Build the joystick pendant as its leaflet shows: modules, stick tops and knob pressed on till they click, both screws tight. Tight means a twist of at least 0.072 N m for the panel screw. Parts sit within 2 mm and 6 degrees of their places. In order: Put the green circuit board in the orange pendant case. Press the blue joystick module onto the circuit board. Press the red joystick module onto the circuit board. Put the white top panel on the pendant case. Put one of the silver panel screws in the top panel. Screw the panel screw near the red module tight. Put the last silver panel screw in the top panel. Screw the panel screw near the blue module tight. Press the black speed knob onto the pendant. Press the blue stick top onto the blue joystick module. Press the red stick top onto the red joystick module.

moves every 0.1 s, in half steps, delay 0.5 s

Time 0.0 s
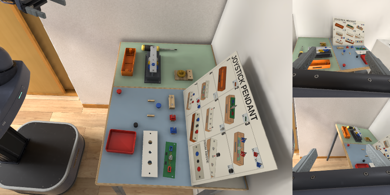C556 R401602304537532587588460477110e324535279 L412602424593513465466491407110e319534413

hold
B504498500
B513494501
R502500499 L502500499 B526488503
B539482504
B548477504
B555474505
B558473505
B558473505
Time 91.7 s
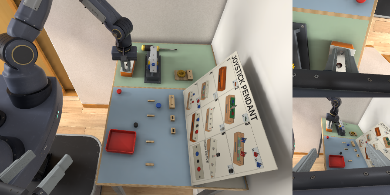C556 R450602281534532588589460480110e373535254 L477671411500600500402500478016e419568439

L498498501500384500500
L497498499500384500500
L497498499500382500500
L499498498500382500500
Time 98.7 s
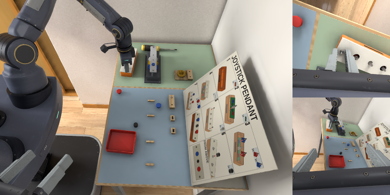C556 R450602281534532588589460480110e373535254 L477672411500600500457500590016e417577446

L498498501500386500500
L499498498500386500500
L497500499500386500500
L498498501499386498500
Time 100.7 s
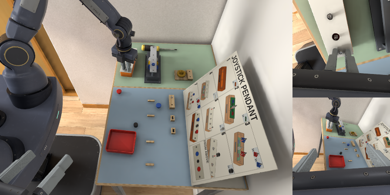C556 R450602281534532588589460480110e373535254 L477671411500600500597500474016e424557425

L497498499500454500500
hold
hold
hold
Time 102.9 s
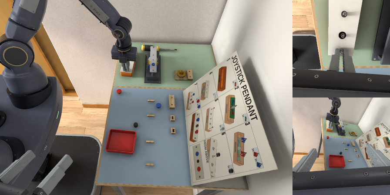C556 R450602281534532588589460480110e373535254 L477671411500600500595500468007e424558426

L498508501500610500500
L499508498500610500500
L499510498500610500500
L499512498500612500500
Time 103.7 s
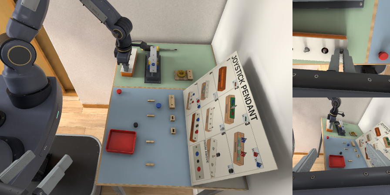C556 R450602281534532588589460480110e374535254 L477672411500600501468501405007e421564435

hold
hold
L497512497
L497512497500514500500
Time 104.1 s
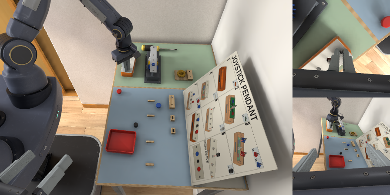C556 R450602281534532588589460480110e374535254 L477672411501600501412501453007e420568439

L497510497500540500500e501518513
L497510497499560503500
L497510497499566503500
L497510497498554501500
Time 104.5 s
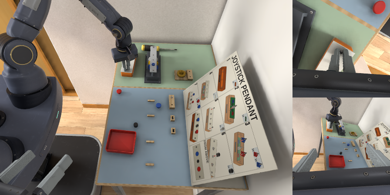C556 R450602281534532588589460480110e374535254 L477672411501600500407501464007e420568439

L497510497498528501500
hold
hold
L495510498500518500500
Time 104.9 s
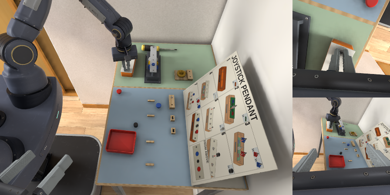C556 R450602281534532588589460480110e373535254 L477672411500600501400500494007e419571441

L495508498500536500500
L495508498498544501500
L495508498499544503500
L495508498501546502500
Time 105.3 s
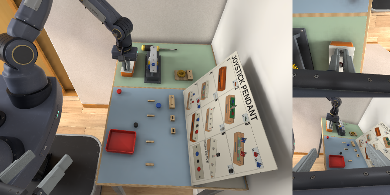C556 R450602281534532588589460480110e373535254 L477672411500600500401500512007e419571442

L495508498501544502500
L495508498498528501500
L495508498498510501500
hold
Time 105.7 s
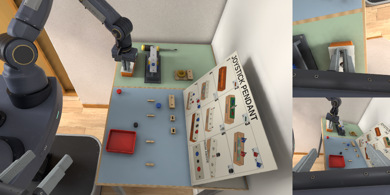C556 R450602281534532588589460480110e373535254 L478672411501600500406501535007e418573443

hold
L495508498501516502500
L495508498501534502500
L495508498498546501500
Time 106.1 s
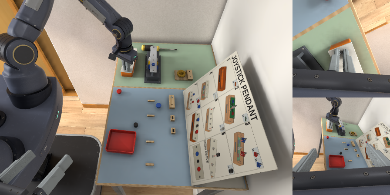C556 R450602281534532588589460480110e373535254 L478672411501600500418501557007e418574444

L495508498498546501500
L496508500500546500500
L496508500501542502500
L496508500499528503500
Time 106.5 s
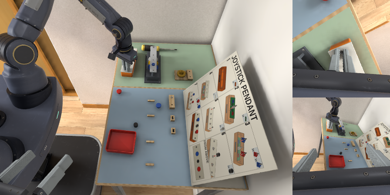C556 R450602281534532588589460480110e373535254 L477672411501600501423500564007e418575444

hold
L496508500500502500500
hold
hold
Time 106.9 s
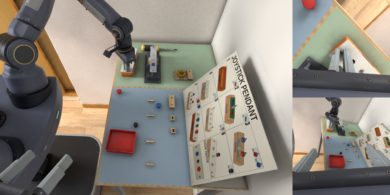C556 R450602281534532588589460480110e373535254 L477672411501600500447500585008e418576446

L496508500500512500500
L496508500500526500500
L496508500499532503500
L496508500499530503500e502518510
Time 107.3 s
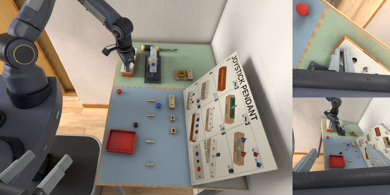C556 R450602281534532588589460480110e373535254 L477672411501600500455500589007e418577446

hold
L496508500500508500500
hold
hold
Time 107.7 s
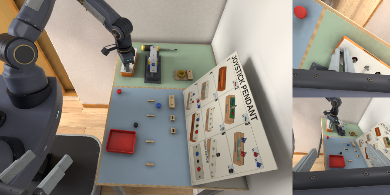C556 R450602281534532588589460480110e373535254 L477672411501600500465500594007e418577446

L496508500500516500500
L496510500500534500500
L496510500501544502500
L496510500499544503500
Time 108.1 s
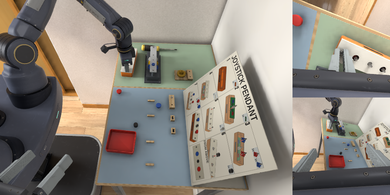C556 R450602281534532588589460480110e374535254 L477672411501600500477500597007e417579447

L496510500499530503500
hold
L496510500500502500500
hold
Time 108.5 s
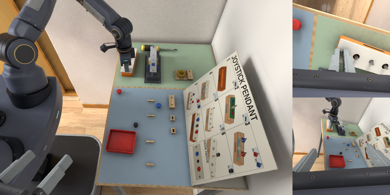C556 R450602281534532588589460480110e374535254 L477672411501600500492500600007e417580448

hold
L496502500501498502511
L496498500
L497496499
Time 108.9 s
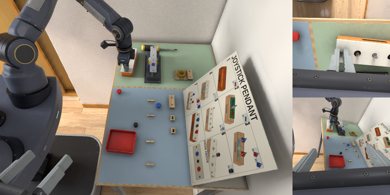C556 R450602281534532588589460480110e374535254 L477672411500600500509500600007e417580448

hold
hold
hold
hold
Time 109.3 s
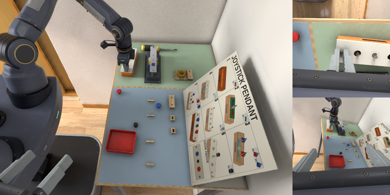C556 R450602281534532588589460480110e374535254 L477672411500600500509500600011e417580448

hold
L498498501499454498500
L498498501499408498500
L498496501500386500500
L497496499500384500500e505480485
L499496498500382500500
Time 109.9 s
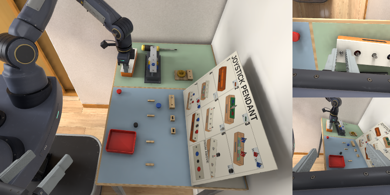C556 R450602281534532588589460480110e373535254 L477672411500600500509500600018e417580448

L497498499498382501500
L498498501500384500500
L498498501500382500500
L499498498500384500500
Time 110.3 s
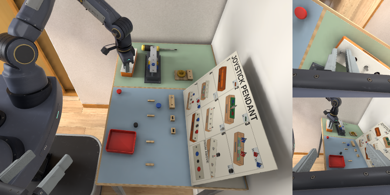C556 R450602281534532588589460480110e374535254 L477671411500600500442500581018e417575445

L500496500499382498500
L497496499500384500500
L497498499500384500500
L497498499500384500500
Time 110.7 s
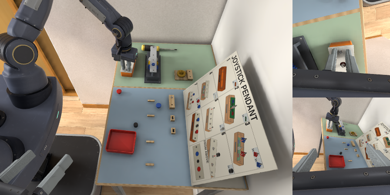C556 R450602281534532588589460480110e373535254 L477671411500600500401500512018e419571441

L498498501500390500500
L497498499500430500500
L500498500
hold
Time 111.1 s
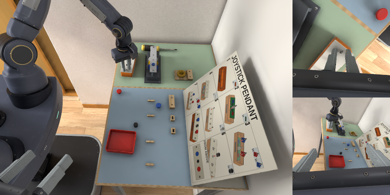C556 R450602281534532588589460480110e373535254 L477671411500600500424500435018e420566437

hold
hold
hold
L497492499
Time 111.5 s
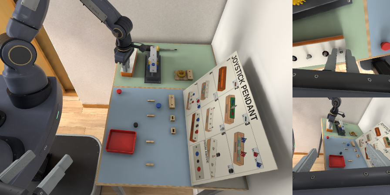C556 R450602281534532588589460480110e373535254 L477671411500600500467500406018e421563434

L497484497500498500500
L499474487500494500500
L506470472500490500500
L520470451500484500500e516496485
L536474439500476500500
L555484433500470500500
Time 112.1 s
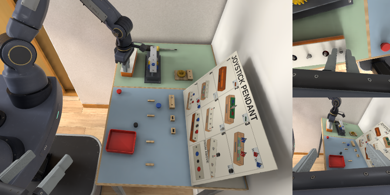C556 R450602281534532588589460480110e373535254 L477670411500600500467500406018e420562434

L570490432500466500500
L579494434500466500500
L583494439499466498500
L588494444501464497500
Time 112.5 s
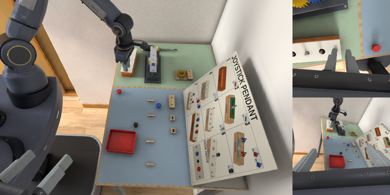C556 R450602281534532588589460480110e374535254 L480664404500600500475500403018e423561430

L589496448502466499500
L593496453500466500500
L595496458499466498500
L591496464499468498500
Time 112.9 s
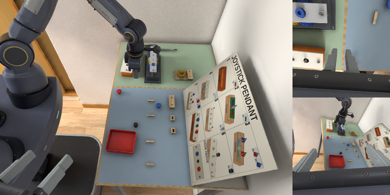C556 R450602281534532588589460480110e373535254 L495662390500600500499500400018e437567423

L584500467501472497500
L563504475502478499500
L543508483502484499500
L521506494499492498500
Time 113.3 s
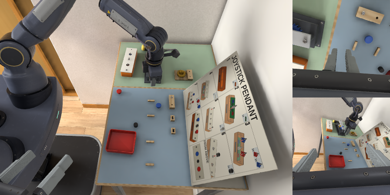C556 R450602281534532588589460480110e373535254 L514662380499600500523500403018e451575412

L508504499
L501502502
hold
hold
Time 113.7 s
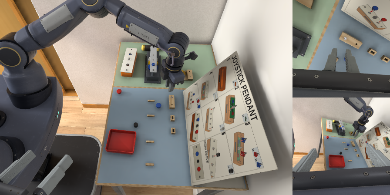C556 R450602281534532588589460480110e373535254 L529662374499600500541501409018e460585401

hold
hold
L498498501500498500500
hold
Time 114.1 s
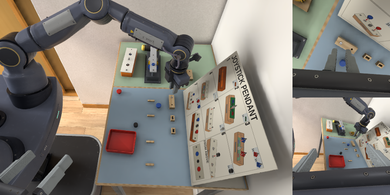C556 R450602281534532588589460480110e373535254 L532663374500600500543500410018e460586400

hold
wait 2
L498508501
L498518501
L497534503
